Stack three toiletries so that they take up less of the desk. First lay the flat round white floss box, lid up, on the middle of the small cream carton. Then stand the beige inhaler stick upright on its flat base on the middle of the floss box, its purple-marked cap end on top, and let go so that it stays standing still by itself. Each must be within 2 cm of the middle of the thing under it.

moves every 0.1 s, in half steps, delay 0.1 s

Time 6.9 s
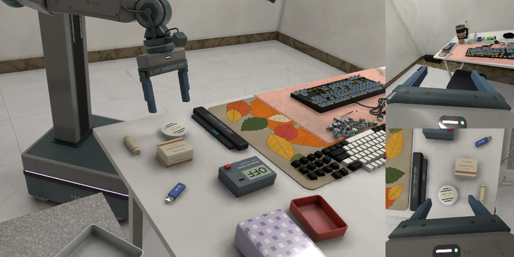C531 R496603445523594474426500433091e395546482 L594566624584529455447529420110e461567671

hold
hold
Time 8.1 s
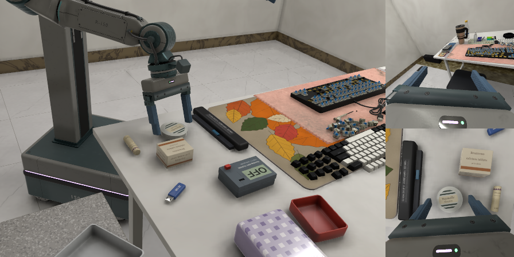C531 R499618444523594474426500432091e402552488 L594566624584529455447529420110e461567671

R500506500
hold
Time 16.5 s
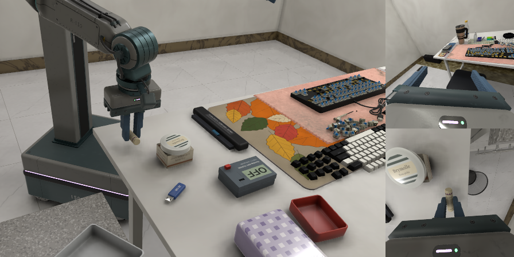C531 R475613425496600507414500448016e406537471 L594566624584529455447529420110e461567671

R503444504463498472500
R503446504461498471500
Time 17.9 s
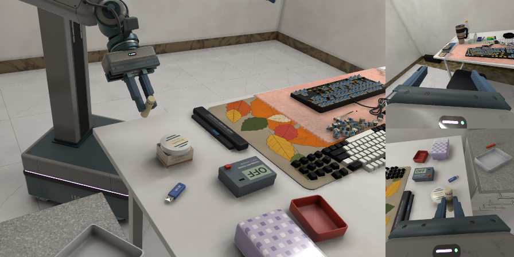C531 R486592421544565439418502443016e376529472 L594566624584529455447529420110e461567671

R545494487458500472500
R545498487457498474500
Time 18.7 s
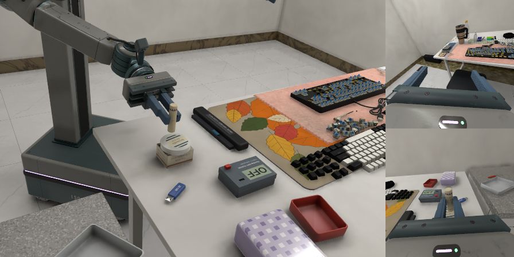C531 R499596416556523420418500443016e389551491 L594566624584529455447529420110e461567671

R507520499
hold
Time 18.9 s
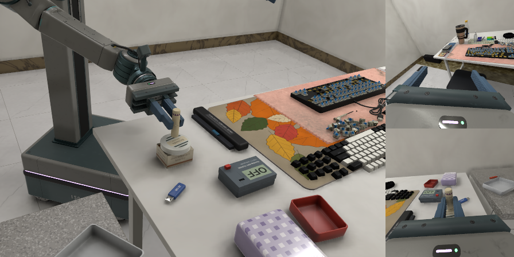C531 R501598416556521420418500442016e392553494 L594566624584529455447529420110e461567671

hold
hold
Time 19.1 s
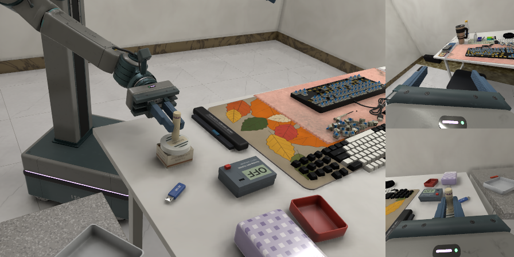C531 R501600416557521420418500442016e393554494 L594566624584529455447529420110e461567671

hold
R499500502
R499504502
R501506503
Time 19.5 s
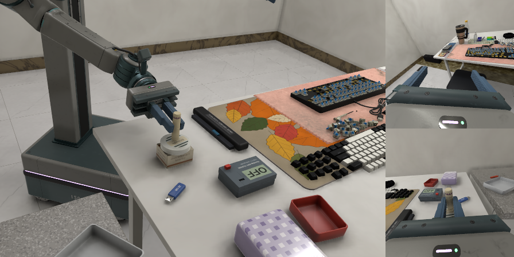C531 R501600416557521420418500442016e393554494 L594566624584529455447529420110e461567671

R501504503500500500532
R499502502
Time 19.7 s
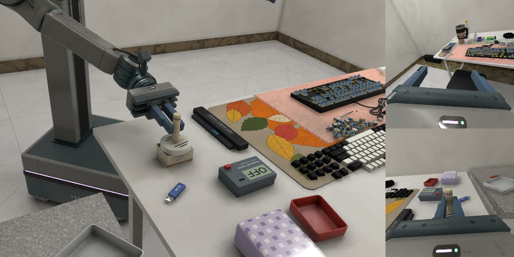C531 R501601416557521420418500442016e394555495 L594566624584529455447529420110e461567671

hold
hold
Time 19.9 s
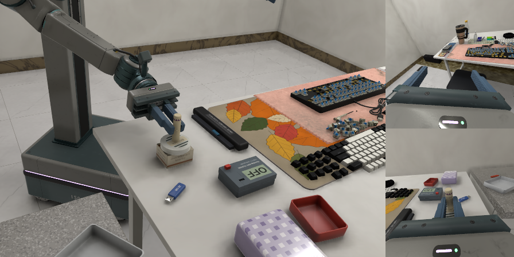C531 R501601416557521420418500442016e394555495 L594566624584529455447529420110e461567671

hold
hold
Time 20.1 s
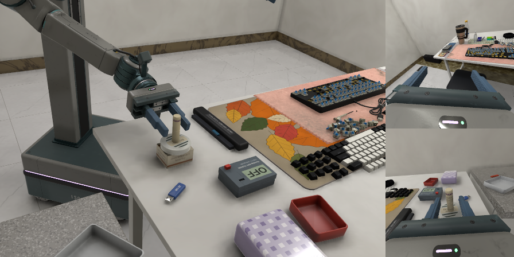C531 R501601416557521420418500442048e394555495 L594566624584529455447529420110e461567671

R497496505
R489492517
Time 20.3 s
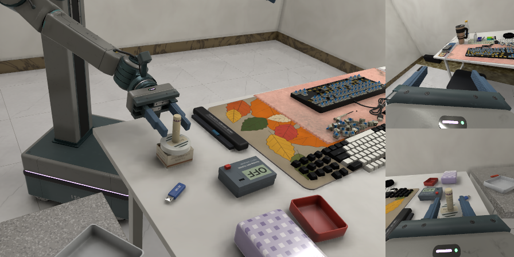C531 R501601416557521420418500442048e394555495 L594566624584529455447529420110e461567671

R478486529
R469474545
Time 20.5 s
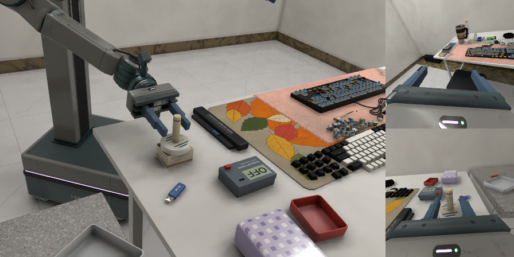C531 R501601416556521420418500442048e393555495 L594566624584529455447529420110e461567671

R459460555
R455444562
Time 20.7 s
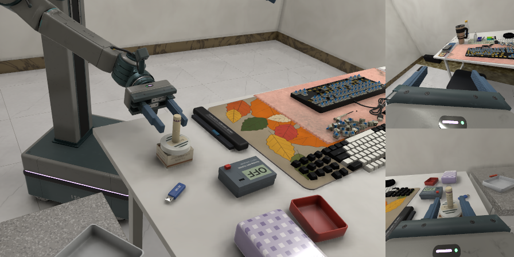C531 R498600419556521420418500442048e390554496 L594566624584529455447529420110e461567671

R454430564
R459422560
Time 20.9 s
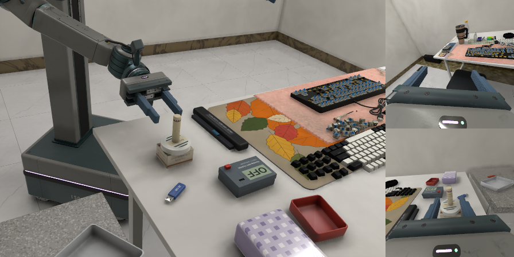C531 R495596424556521420418499442048e384553496 L594566624584529455447529420110e461567671

R462422553
R470430541
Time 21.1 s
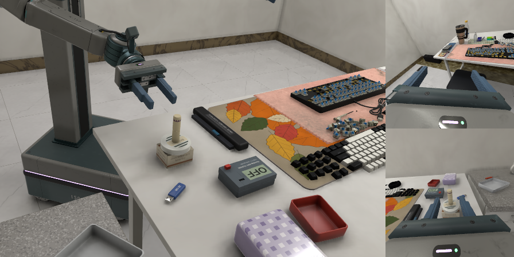C531 R491590429556521420418500442048e378550495 L594566624584529455447529420110e461567671

R477444533
R485462521500500500500
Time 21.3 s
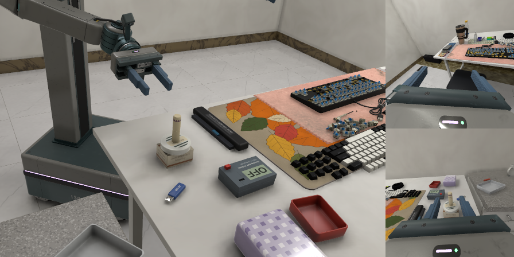C531 R489586432556521420418500442048e373547494 L594566624584529455447529420110e461567671

hold
hold
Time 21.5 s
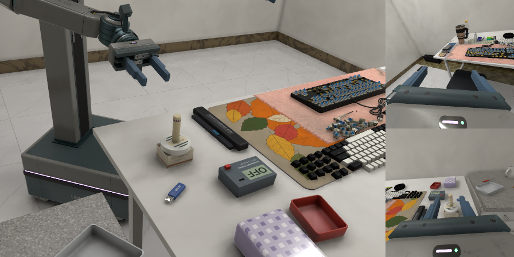C531 R487581435557521420418500442048e370545492 L594566624584529455447529420110e461567671

hold
R499496502
